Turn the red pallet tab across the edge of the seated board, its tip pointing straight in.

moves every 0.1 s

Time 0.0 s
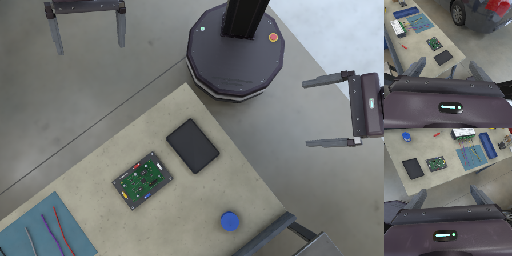C584 R448647305489575435410465475110e429601419 L556650271417556497500505600110e663631326

R501499501500500500460 L501499501
R501504496500502499460
R501513489500504499460
R501522481501507498500
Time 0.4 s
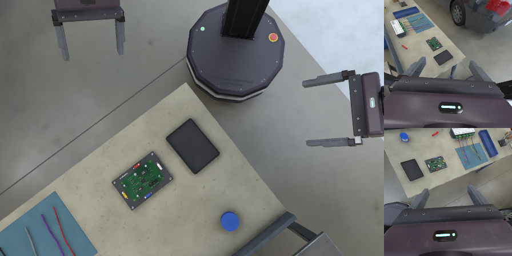C584 R449650302488575435409466477098e428601415 L556650271417556497500505600110e663631326

R501529473501510497460
R501534469501511496460
R502536467500512496460
R502537468500513496460
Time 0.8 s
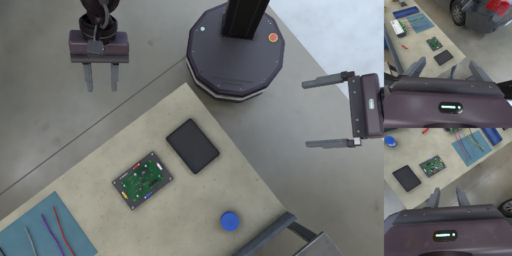C584 R449667286482578440404473495033e422607395 L556650271417556497500505600110e663631326

R502537469501512496460
R502538469501512496500
R502539468501513496500
R502540469501513496500
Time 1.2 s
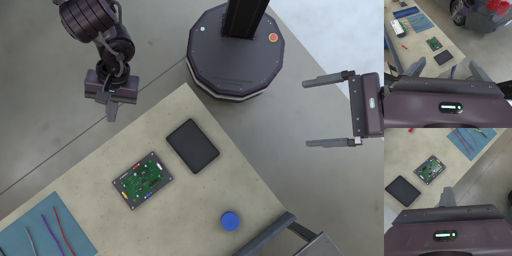C584 R449685272476580446403479513000e423617375 L556650271417556497500505600110e663631326

R502540470500512496500e514521461
R501540471500512496500e516520463
R501540472500512496500e519522465
R501542474501512496500e522523466
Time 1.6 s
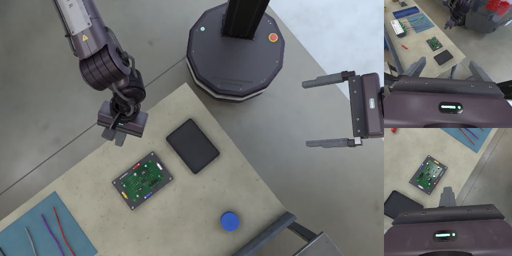C584 R450704259471583452406485530000e430627359 L556650271417556497500505600110e663631326

R501543475501513496500
R501541478500512496500
R501537483500510497500
R500530488500508497500
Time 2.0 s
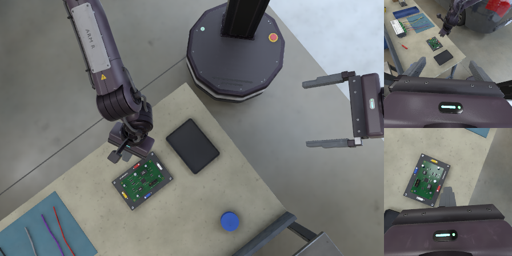C584 R450722249468585458412489546000e441636346 L556650271417556497500505600110e663631326

R500521492499506498500
R500513496499504499500
R500506499500502499500
R500502500
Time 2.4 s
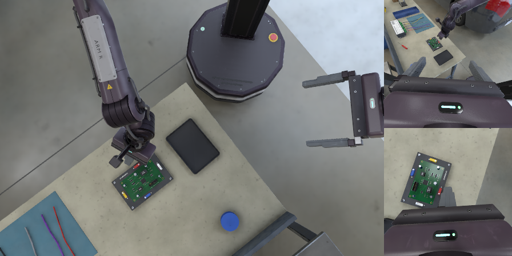C584 R450728248468586460414491551000e445640343 L556650271417556497500505600110e663631326

R500500500
hold
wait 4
R500498502
hold
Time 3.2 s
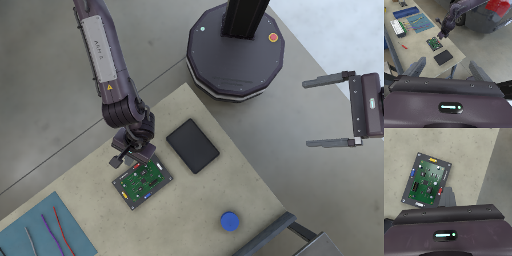C584 R450728247468586460414491550000e445640343 L556650271417556497500505600110e663631326

hold
hold
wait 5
R500506499
R501512496
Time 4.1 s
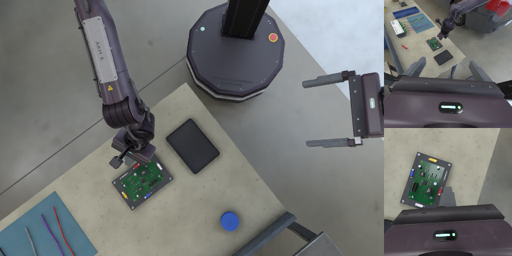C584 R450729247468586460414491551000e446640342 L556650271417556497500505600110e663631326

R502512497
R502509498
R501506500
R502503500
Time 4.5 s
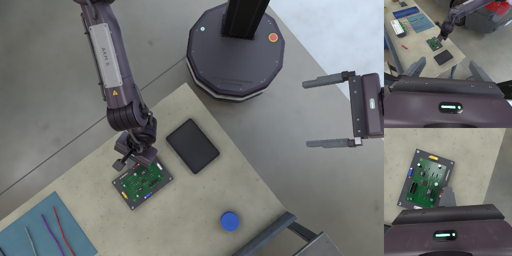C584 R450734245468586460414491550000e449642341 L556650271417556497500505600110e663631326

R502501499
R503500497500501500500
R503500497498504499500
R504500499497507497500 L500500501
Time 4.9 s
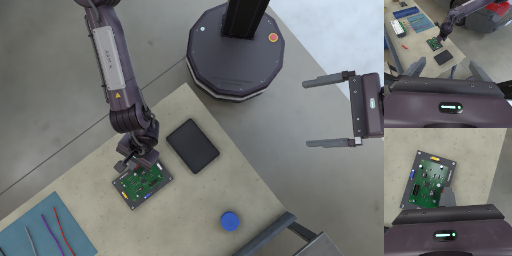C584 R452735244467586460416493554000e451643339 L556650271417556497500505600110e663631326

R504499501497508496500
R505499501497509495500
R506499501496509495500
R506499502497508496500
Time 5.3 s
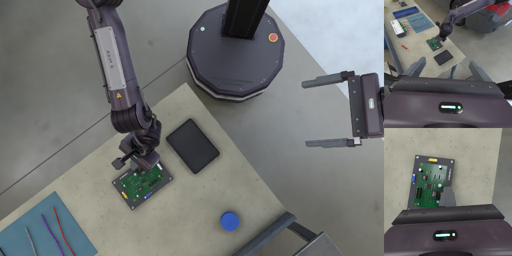C584 R453735244467586460424502565000e451645340 L556650271417556497500505600110e663631326

R505499503
R504499504499501499500
hold
hold
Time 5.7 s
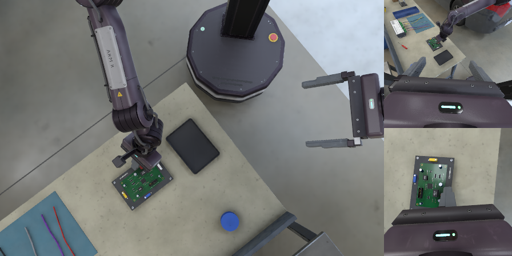C584 R454735244467585459426504567000e451645341 L556650271417556497500505600110e663631326

R503499503
hold
R502499503
R500497502
R499493502501499500520
R498485502
